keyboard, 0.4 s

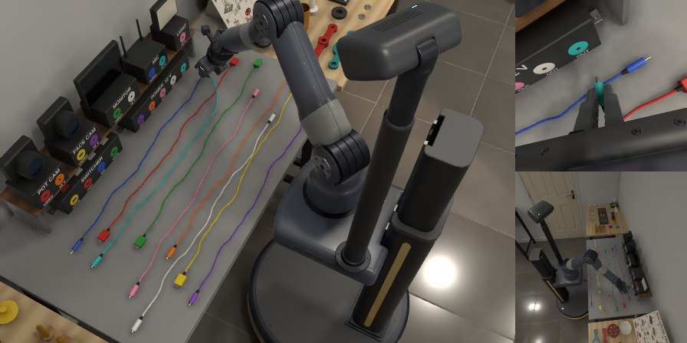R -172 1271 1250, -39 87 32, 65 1 76, 11. Base. Camera 1320, 0 83 56, 100 0 0

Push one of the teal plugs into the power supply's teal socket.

> a24 f8 w17 q11 x10
